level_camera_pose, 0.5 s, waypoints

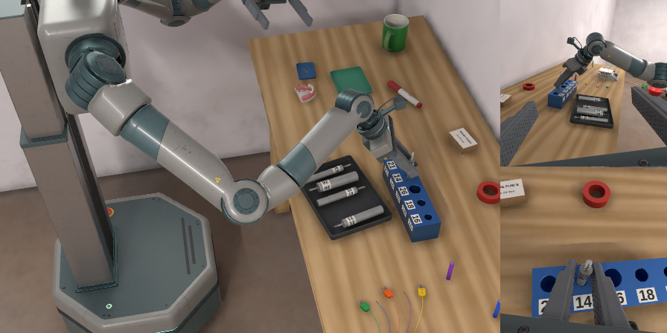R 337 1277 1204, 60 80 -3, -5 0 -100, 21. L 42 1106 1613, 41 10 -91, -87 -27 -42, 128. Camera 1366, -4 72 69, 100 5 0
R584819551560580497495500400021 L510777653541510409413473458128

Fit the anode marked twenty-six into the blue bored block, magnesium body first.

R582819551560580497495500400035
